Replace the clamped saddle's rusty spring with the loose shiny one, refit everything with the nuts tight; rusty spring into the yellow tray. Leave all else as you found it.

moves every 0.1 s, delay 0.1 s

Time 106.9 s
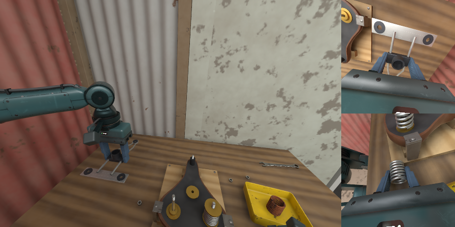C523 R548612284420557519524501597038e638552221 L459574328500600500401500517056e392523293

R500469500
R500467500500498498500
R500467499499491493500
R500470497498483487500
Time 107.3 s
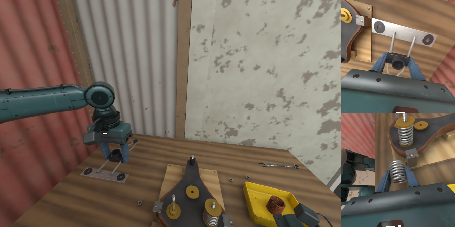C523 R548601284421559517522500598038e638549218 L459574328500600501401500517056e392523294

R500471497498479484500e501491537
R499469498499477482500e499487546
R498468499501476481500e495483550
R497469499503475481500e490481553
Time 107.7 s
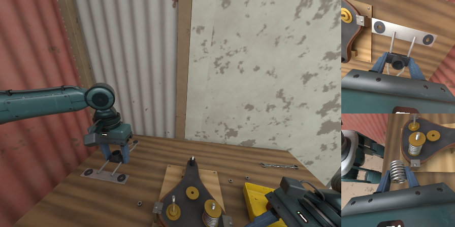C523 R548588282439579492486500599038e637545236 L459575328500600501402500517056e392524294

R495469501505476482500e484474552
R492470502506476482500e479470552
R488472504507476483500
R485473507509476483500
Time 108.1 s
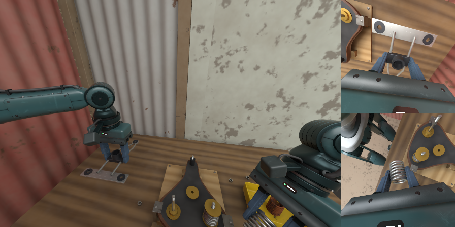C523 R546576283464592483457500590038e632536252 L459575328500600501401500517056e392523294

R481477510511476484500
R478481511512476485500
R475486513513476487500
R472490514514476488500
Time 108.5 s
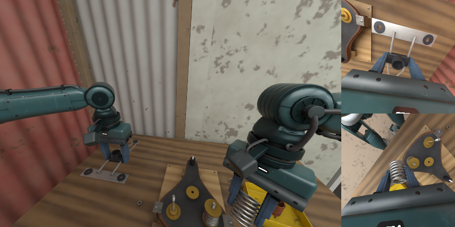C523 R537567288493599492425500566038e613521275 L459575328500600501401500517056e392523293

R470495515516476489500e458477525
R469498515517476490500e459479520
R469500516518476492500e462483516
R468501517518476494500e465488513
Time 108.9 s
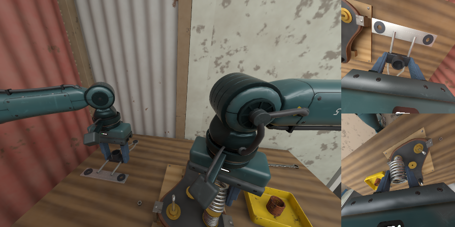C523 R526566293506599513409500541038e600514282 L459575328500600500401500517056e392523294

R468502517518476495500
R467504516519476497500
R468508515519476498500
R471513513518477500500
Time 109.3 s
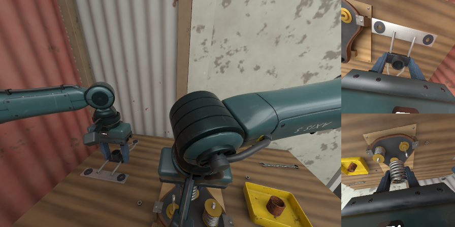C523 R512567300503592540400500507038e586510287 L459575328500600500401500517056e392523293

R480515509514482501500
R490514504510487501500
R497508501505493501500
hold
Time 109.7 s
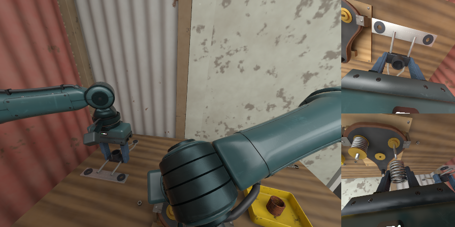C523 R505573303491583556401500483038e582512290 L459575328500600501402500517056e392523293

hold
hold
R501508500500501500500
R501517501
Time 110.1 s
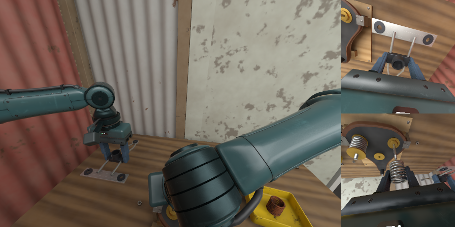C523 R505574303490582556402500482038e582512290 L459575328500600501401500517056e392523293

R500523500
R500525500
R500525500
R500524500
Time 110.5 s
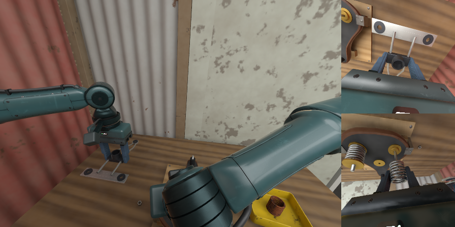C523 R505585304490582556401500483038e580518293 L459575328500600501401500517056e392523293

R500522499
R500519499
R500511500
hold
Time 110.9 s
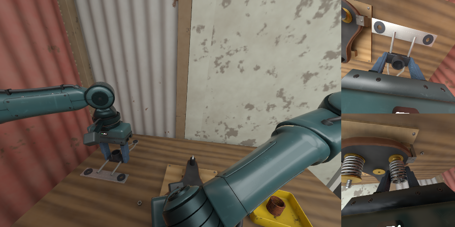C523 R505592303490582556402500483038e578522295 L459575328500600501401500517056e392523293

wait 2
R501500500
R501502500
R500504499501500500500
R500505499
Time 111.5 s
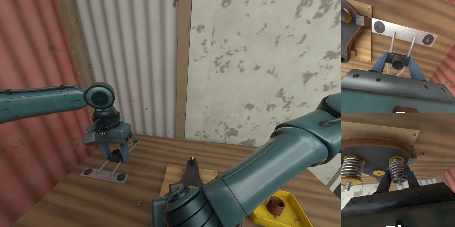C523 R505593304490582556401500483038e578523296 L459575328500600500401500517056e392523293

R500505500
R500505500
R500506500
R500500500
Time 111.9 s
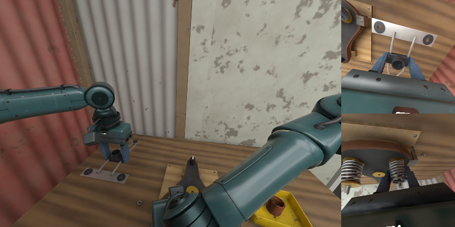C523 R505594304490581557401500483038e577523296 L459575328500600501401500517056e392523294

hold
hold
hold
hold
